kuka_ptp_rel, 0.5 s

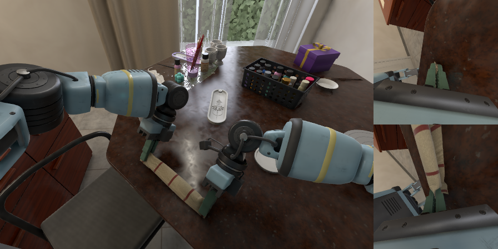R joints 108 22 -93 96 -64 76 7, 376 4 20, -56 31 -77, 68 -37 -64, 4. L joints 121 20 -113 70 112 -107 110, 491 206 20, -57 31 -76, 67 -37 -65, 4. Torso joints 347. Base. Head 12 45. Camera 214 17 470, 69 15 -71, 21 -98 0

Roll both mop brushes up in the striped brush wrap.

R: PTP_REL {A1 3.81, A2 4.41, A3 -0.49, A4 9.72, A5 -1.89, A6 -1.06, A7 6.21}
R: GRIP(29.1)
L: PTP_REL {A1 2.09, A2 3.81, A3 0.51, A4 2.46, A5 -1.25, A6 -0.12, A7 -1.38}
L: GRIP(25.5)
